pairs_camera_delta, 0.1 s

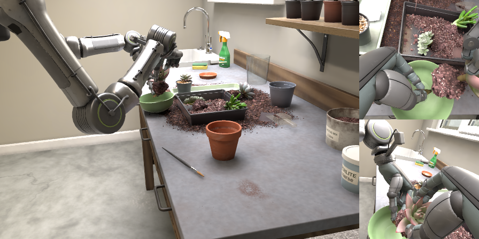R -75 -179 1237, -18 68 71, 33 -64 69, 47, tips 18 19 148, 28 79 149, 7 89 148, -12 51 67, -26 49 61. L -101 -112 1334, -1 91 -41, -84 -23 -50, 0, tips 18 -50 147, 20 -67 149, 8 -54 75, -12 -51 67, -26 -49 61. Camera 451, -4 -93 -36

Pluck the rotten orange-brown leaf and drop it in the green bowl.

R: position x=+0 y=+0 z=+0 grip=-14 thumb thumb_x=+0 thumb_y=+10 thumb_z=-1 index index_x=-1 index_y=-5 index_z=-2 middle middle_x=+0 middle_y=-6 middle_z=-2 ring ring_x=+0 ring_y=+0 ring_z=+0 little little_x=+1 little_y=+0 little_z=+0 | L: position x=+0 y=+2 z=+1 rotation rx=+0.2 ry=+0.0 rz=+0.0 thumb thumb_x=+1 thumb_y=-12 thumb_z=-4 index index_x=+2 index_y=+11 index_z=-4 middle middle_x=+0 middle_y=+0 middle_z=+0 ring ring_x=+0 ring_y=+0 ring_z=+0 little little_x=+1 little_y=+1 little_z=+1
